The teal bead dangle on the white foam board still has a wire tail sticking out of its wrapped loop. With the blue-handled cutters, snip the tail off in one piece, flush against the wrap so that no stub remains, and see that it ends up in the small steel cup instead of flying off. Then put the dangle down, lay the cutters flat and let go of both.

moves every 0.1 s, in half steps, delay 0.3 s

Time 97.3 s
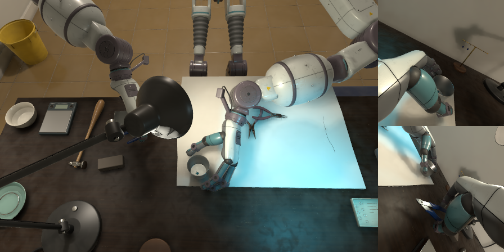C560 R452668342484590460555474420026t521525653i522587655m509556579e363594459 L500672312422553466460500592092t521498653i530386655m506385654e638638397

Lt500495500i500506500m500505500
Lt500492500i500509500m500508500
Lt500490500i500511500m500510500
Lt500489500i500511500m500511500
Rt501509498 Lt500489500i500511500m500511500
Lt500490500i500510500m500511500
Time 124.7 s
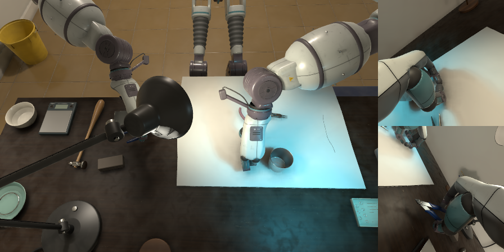C560 R452668342484590460555474420026t522525653i522587655m509556579e363593458 L536683325500600507501493600000t524452632i528432634m509445581e640597392

Lt500499500
Li500501500
L502504501t500498500i500502500
hold
Li500501500
L499504502t500499500i500500501m500500501
Lm500501503
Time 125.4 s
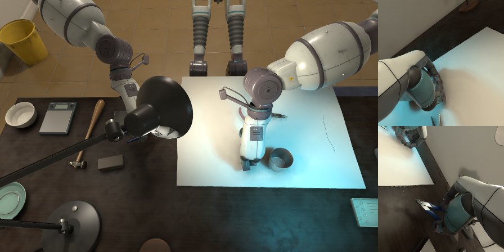C560 R452668342484590460555474420026t522525653i522587655m509556579e363593458 L536683325500600506501494600000t524451632i528433634m509445581e640597392

L500500500
L500498500m500501503
L500492500i500501500
L500486500
L500482500t500501500i500499500m500500502
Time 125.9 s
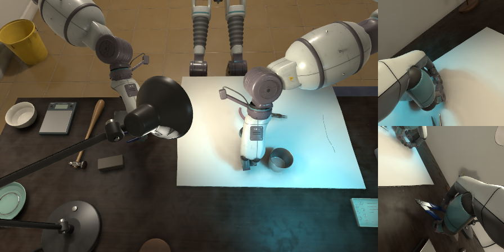C560 R452668342484590460555474420026t522525653i522587655m509556579e363593458 L536682325500600506501494600000t524451633i528433635m509446583e640597392

L500482500m500499504
L500482500t500505500i499495500m500499505
L500482500t500502500i500498500m500498505
L500486500t500505500i499495500m500500503
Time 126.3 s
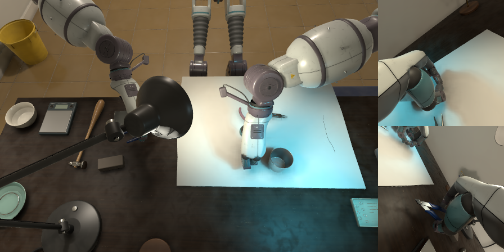C560 R452668342484590460555474420026t522525653i522587655m509556579e363593458 L536680325500600507501493600000t524451633i528433635m509446585e640596393

L500490500t500506500i499494500m500500502
L500494500t500509500i499491500m500501502
hold
hold
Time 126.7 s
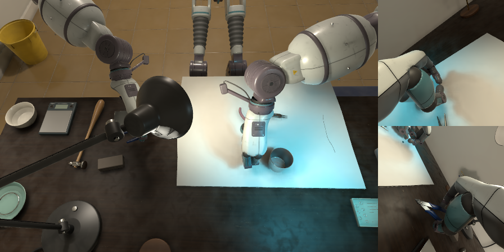C560 R452668342484590460555474420026t522525653i522587655m509556579e363593458 L536676325500600507501493600000t524454633i527429635m509444591e641595393

hold
L503504497497500501500
L509506495494500499500e507500503
Rt502511498 L517510492491500501500e512500507
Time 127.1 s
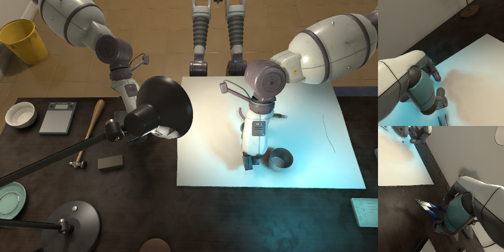C560 R452668342484590460555474420026t522525653i522587655m509556579e363593458 L536676325500600507501493600010t524463633i526420635m509445592e641595393

L517510490488500502500
L517510490487500501500
L516518494489500500500
L512514492491500501500
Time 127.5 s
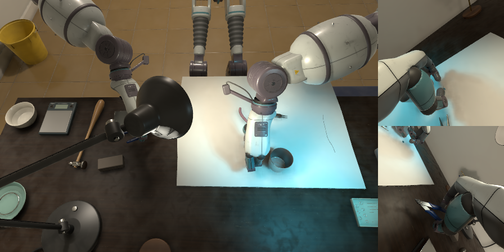C560 R452668342484590460555474420026t523525653i522587655m509556579e363594458 L539677323500600501501499600010t524463633i526420635m509445593e643595394

L512512492
L506510496
L503508499498500499500
hold
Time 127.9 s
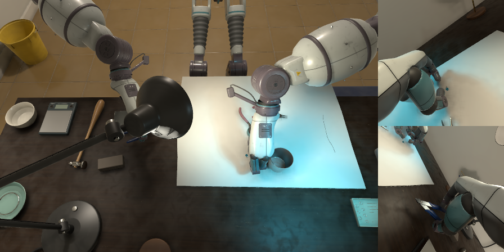C560 R452668342484590460555474420026t523525653i522587655m509556579e363593458 L542680321500600494501506600010t524463633i526420635m509445593e645598396

hold
hold
Rt500511498
L500502500
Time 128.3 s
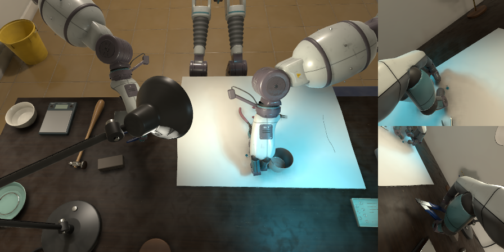C560 R452668342484590460555474420026t523525653i522587655m509556579e363593458 L543681321500600493501507600010t524463633i526420635m509445593e646599396

L500504500
L500506500
L500504500
L500504500
L500506500
L500500500
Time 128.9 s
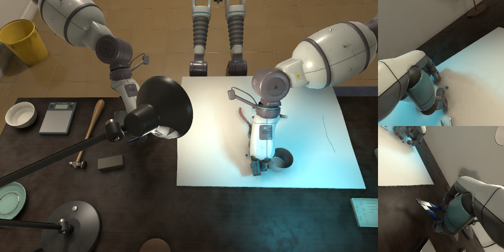C560 R452668342484590460555474420026t523525653i522587655m509556579e363593458 L543682321500600493501507600010t524463633i526420635m509445593e646599396

Lt500501501
hold
hold
hold
hold
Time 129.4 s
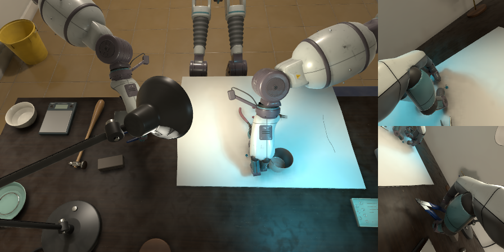C560 R452668342484590460555474420026t523525653i522587655m509556579e363593458 L543683321500600493501507600010t524463633i526420635m509445593e646600396

L499500497
L498500495
L499500493
Rt499511498i502488497 L499500493
L497500492
L497498492
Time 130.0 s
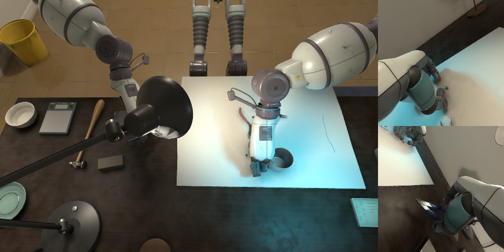C560 R452668342484590460555474420026t523525653i522587655m509556579e363593458 L542682320500600493501507600010t524464633i526420635m509445593e646600396

L500494496
Rt501514498i502486497 L503490499
Rt501517497i502484496 L503492499
Rt501519497i502482496 L502494496t500502500i499498500
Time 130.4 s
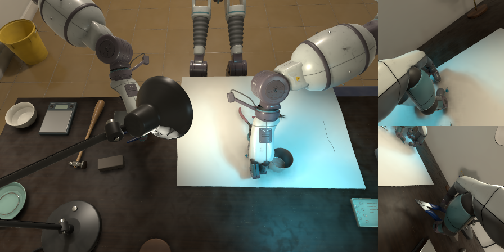C560 R452668342484590460555474420026t522525653i523586655m509556579e363593458 L542682319500600493501507600010t524464633i526420635m509445593e645600395

Rt502521496i503479495 L500494496
Rt502523495i503477494 L502492496
Rt501516497i502483496 L506486502t500504500i499496500
Rt501511498i501489497 L508480506t500502500i500498500
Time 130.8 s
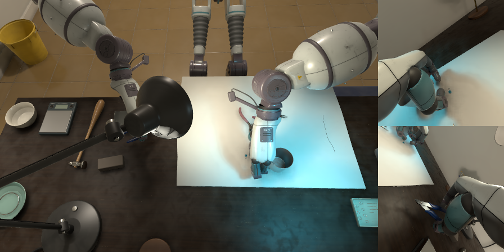C560 R452668342484590460555474420025t522525653i522586655m509556579e363593458 L542680318500600493501507600012t524464633i526419635m509445593e645599395

L507480505t500505500i499496500
L506486502e508488506
Rt501512498i501487497 L504492502i500497500e507490505
Rt502515498i502485497 Le502498501
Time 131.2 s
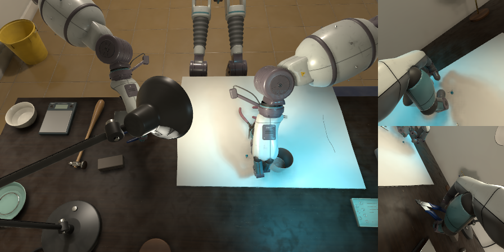C560 R452668342484590460555474420026t522525653i522586655m509556579e363593458 L544677319500600493501507600016t524467633i525416635m509445593e646598396

Rt502517497i503483496
Rt502520496i503480495
Rt501522495i503478494
Rt502524495i503476494
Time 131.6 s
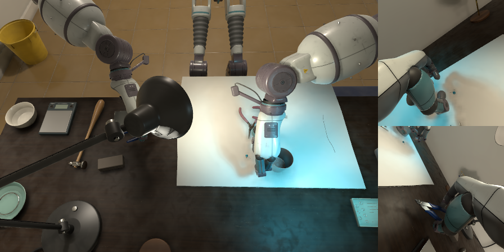C560 R452668342484590460555474420026t522525653i522586654m509556579e363593458 L544675319500600493501507600021t524471633i525413635m509445593e647596397

R504498502503502497500i504476493 L500498500t500501500
R510494507511508489500e501504498 L498492499
R518490510516512483500t501517497i502482496e502504494 L498484499t500502500i499499500
R522486514523518477500t501510499i501489498e505498489 L499476502
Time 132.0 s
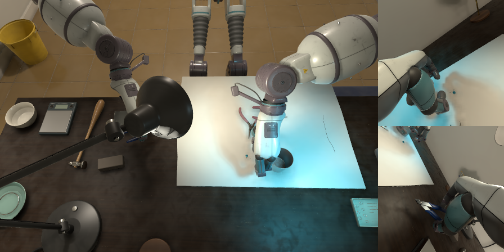C560 R452668342485590460554474420025t522526653i522586655m509556579e363593458 L544675319500600493501507600021t524471633i525413635m509445593e647596397

R527484518527520472500e506488487 L499472502t500502500i499498500
R529484519530520471500 L499472502i500498500
R528484516530520471500t501512498 L498472499t500502500i500498500
R527486518530520471500 L498472499
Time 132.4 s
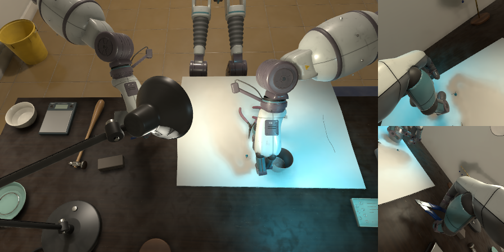C560 R456666345495597475542479412026t522525653i522586655m509556579e364593457 L544671319500600493501507600023t524472633i525412635m509445593e647595397

R527484518529522473500 L498472499t501502500i500498500e503480503
R528484516529522473500 L498472499e503478503
R530484517529522473500t501511498 L500474500t500502500i499498500
R530484517530522476500t501512498i502487497 L504476502i500499500
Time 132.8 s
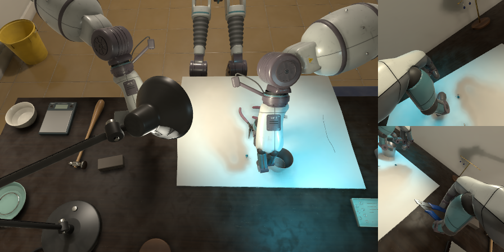C560 R463663351514599496524493403026t523525654i522586655m509556579e365591455 L543665319500600493501507600026t524474633i525410635m509445593e648592397

R532484516532522477500t501511498i502488497 L507476503503500503500
R534484517532522477500e509488484 L514478504508498508500
R532484518532522477500e508490486 L520480504511496509500
R532484518532522477500t501513498e504496491 L525482507513494510500
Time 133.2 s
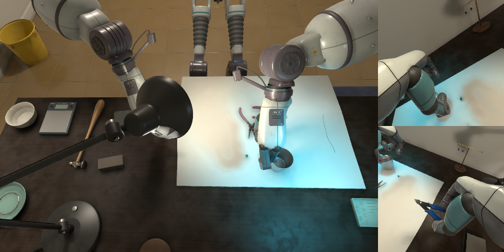C560 R471659355534593514508512401025t523525653i522586655m509556579e366590452 L544659319500600493501507600029t524476633i524408635m509445593e648588398

R532486518532522477500t501515498i502485497e508498486 L525482507514494513500
R532486516533520479500t501518497i502483496e506496487 L527484509514494513500
R530484515533520479500t501520496i502481495 L531484509514494513500
R530482515535522480500t501518497i502482496 L531486509514494513500
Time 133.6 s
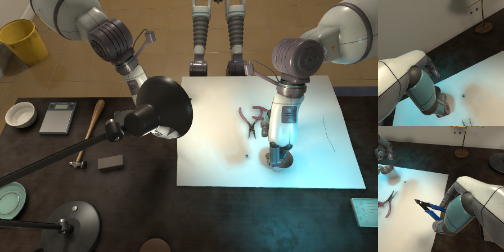C560 R479655360553580528496535406026t523525653i523586654m509556579e367588449 L548655321492600502497498600029t524476633i525408635m509445593e652588401

R530482515537522481500t502519496i503480495 L529486508517494512500
R530482515534520482500t501512498i502487497 L529484508517494512500
R530482515534520482500t501514498i502485497 L531486509514494513500e522500520
R532482516537522481500t501512498i502486497 L531486509514494513500e522500520
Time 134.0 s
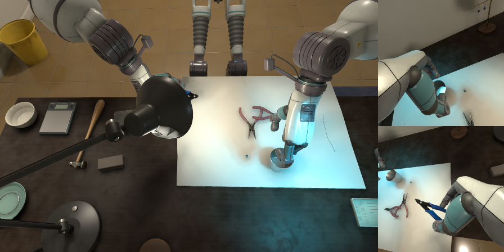C560 R485651363568565535489556418025t522526653i522586655m509556579e369588446 L553652323484598510494489599029t524476633i525408635m509445593e659588406

R532482516537522481500t500510498i501488497e507498490 L529484508514494513500e520498519
R529482514536520483500t501512498i502487497e507496490 L529484508515494511500e520502519
R528480512535518485500t501514497i502485496e507498488 L529484508515494511500e520504519
R528482512538518483500t501517497i502483496e508504486 L530488511514494513500e520508519
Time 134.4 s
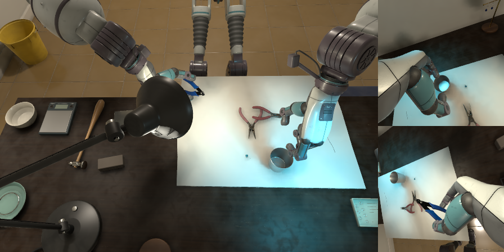C560 R494646367583541537487580441025t523526653i522587655m509556579e370589444 L560649326473594521491476597029t524476633i525408635m509445593e664588411

R527482507539518484500t502520496i503481495 L531488509514494513500e518504519
R527480507539516486500t501522495i503478494 L529486508514496513500e518508519
R527480509539516486500t502524495i504476494 L529486508514496513500e518510519
R526480511539518484500 L531486509515494511500e516506518
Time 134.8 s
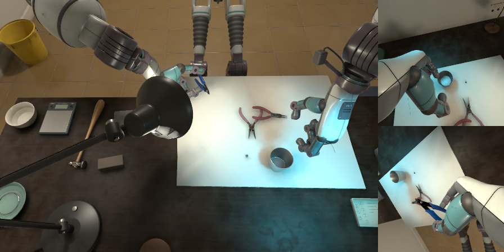C560 R501641370592520533491594467025t523526653i522586654m509556579e371588442 L566645328463588529489465593029t524476633i525408635m509445593e668589415

R522482509534516486500 L527488509513494510500e512502514
R517486505524510491500i503476493 L519490506509496508500
R511494505514506493500 L512496503507498505500
hold
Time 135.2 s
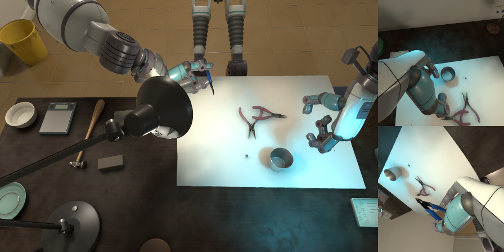C560 R506636371597504525498600494024t523527653i523586655m509556579e372589439 L572642330455582536489455589029t524476633i525408635m509445593e672591419

R500498500
R500498500500500500500
hold
hold
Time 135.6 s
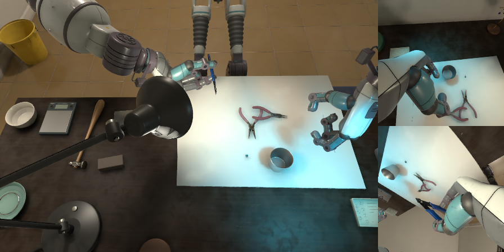C560 R509634372598496520503600506024t523527653i522586655m509556579e373590439 L574641331451578539489450586029t524476633i525408635m509445593e674591421

R504500500510502498500t501519496i503479494 L497500503504498502500
R509498499520506493500t501516497i503482496 L491498505507498505500
R513496499530510491500t500515497i502483496 L486496507508498508500
R517494501538512488500t500513497i502485496 L485494509509496508500
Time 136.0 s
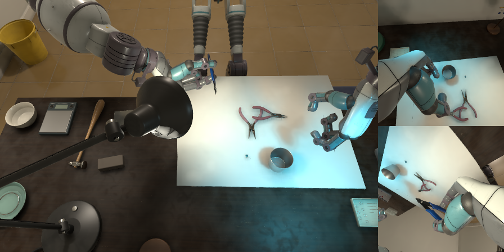C560 R509634372598496519503600506023t523527653i522586655m509556579e373590439 L574641331451578539489450586029t524476633i525408635m509445593e674591421

R519492502540512487500t500512498 L485492511511494509500
R519494502542512488500i502486497 L483494510511496509500
R520492500542512488500e504512491 L483494510511496509500
R520492500540512487500t501512498i502487497e503512493 L483494508513496510500
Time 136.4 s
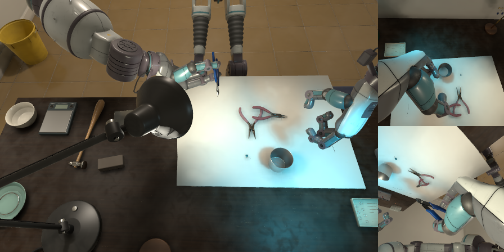C560 R512632372598486511510596527024t523527653i522586655m509556579e374592437 L571640333447573542490445583029t524476633i525408635m509445593e673592420

R517492501540510487500e503518493 L485494509513496510500
R514492502541508485500e502518494 L485494509511494509500
R513494499541508485500t500511498i501488497 L485496511511494509500
R512492498542506488500 L483492510511496511500
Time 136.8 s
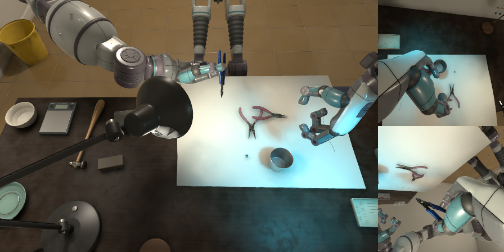C560 R517630371597475494524579557024t523526653i522586655m509556579e375595435 L567638336439564547492436576029t524476633i525408635m509445593e673593419

R511494500542504488500 L483496510511496511500
R512492498541506485500 L483494508511496509500
R511492500543506486500e501520498 L485494511511496509500
R509490499543506486500e501514498 L483494510511496509500
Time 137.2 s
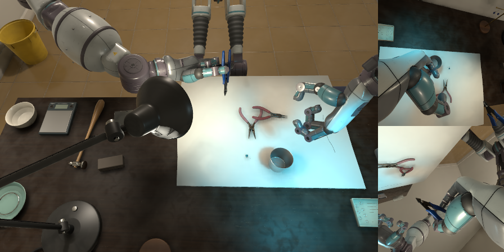C560 R519628370593471479534554577024t523527653i522586654m509556579e376599433 L563636338433555550494430571029t524476633i525408635m509445593e672594419

R508492497541504485500t499505499i500497500e502514496 L485494511511494509500
R505494493539502486500i500497501 L485494511511494509500e500500500
R502496494524502491500t499494502i499508503m500499514
Rt499496502i499506502 L497498501503500503500
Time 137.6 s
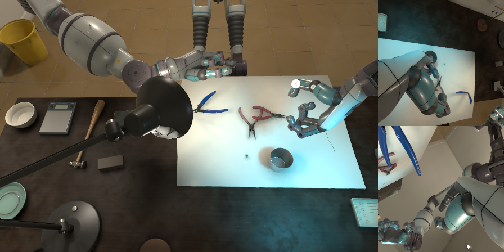C560 R522626370589470465542522588008t523537651i524575652m509556579e376603433 L559634340428546551497424564029t524476633i525408635m509445593e672596418

R499502502501500498500t500499502i500501502 L500500500
R500500500t500504501i500497501
Rt500505500i500496500
R500500500t500505500i501495500
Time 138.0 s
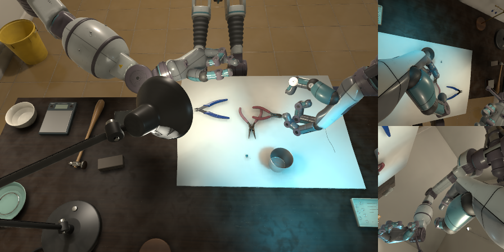C560 R522625369587471460543507590012t521534653i523580654m509554591e377605432 L557633341425541552499421561029t524476633i525408635m509445593e672596419

Rt500505500i501494500
hold
Rt500504500i501494500
Rt499504500i500494500
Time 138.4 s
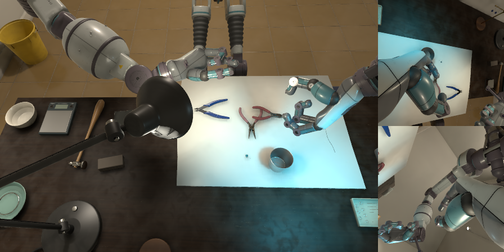C560 R522626369587471460543506590004t522540653i524574655m509554592e377606432 L557633341425541552499421561029t524476633i525408635m509445593e672596418

Rt499504500i500494500
Rt500501500i500501500
R492500499495500507500t500496500i499509500 L498502504493502495500
R483498495488500512500t500502500i499504500 L494504508486506487500
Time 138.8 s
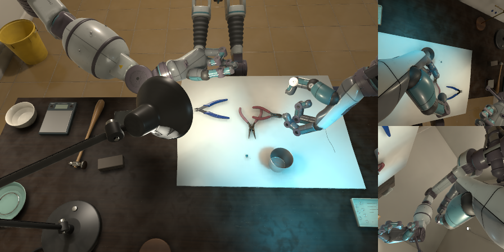C560 R522626369587471460543507590000t521545653i525568656m509554592e377606432 L557633341425541552499421561029t524476633i525408635m509445593e672596418

R473498493481502518500t500499500i499505499 L490504513480510481500
R465500489477502523500t500502500i500500499 L486506518473512476500
R461500485476502527500t500496500i499504500 L485510520470512474500
R460502483477502527500t500499500i500501500 L485510520470512474500
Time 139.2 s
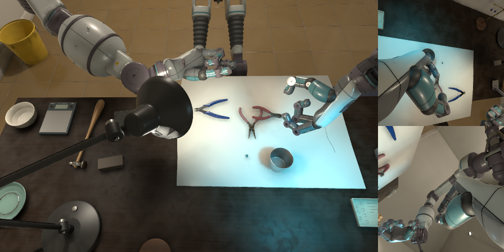C560 R520626368589474462543515589000t521545653i524571656m509554592e376604433 L557634342430549551496425566029t524476633i525408635m509445593e672595419

R457506479477504527500t500496500i499504500e490454524 L487510520472512475500e493468495
R454508476477504527500t500499500i500501500e491458522 L485510520470512474500
R449510472477506527500t500496500i499504500e491466522 L477514523470512474500
R446514468477508527500t500499500i500501500 L469520526472512475500
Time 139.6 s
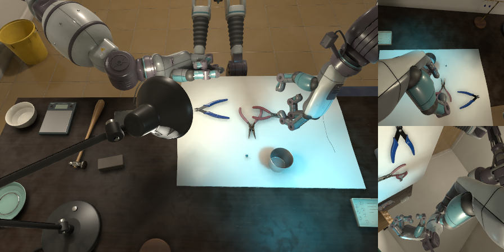C560 R511627365592484464539538584000t521543653i524573655m509554592e373596438 L554638346446572544490443581029t524476633i525408635m509445593e671590418

R445516466477510527500t500496500i499504500 L455526529475512476500
R443516465479510528500t500499500i500501500 L441534531478510480500
R441518464480510526500t500496500i499504500 L430538535478510480500
R441520464480510526500t500499500i500501500 L428540536478510480500e436484446
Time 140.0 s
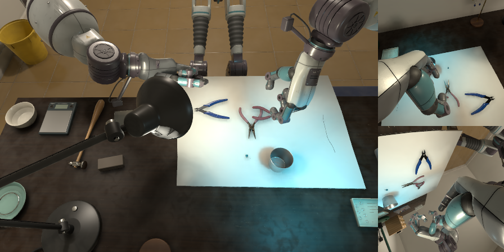C560 R499630358592495461534560573004t521541653i524576655m509555592e370589443 L549642351464588530489464593029t524476633i525408635m509445593e668585416

R441522464483512525500t501496500i500504500 L425540538478508480500e423482441
R440518463483512525500t500494500i499506500e489508521 L425540538477508482500e417488440
R438520462482512523500t501490500i499509500 L425542538479510482500e409494439
R437522464482512521500t500489500i498511500 L428542536480510481500e401498442
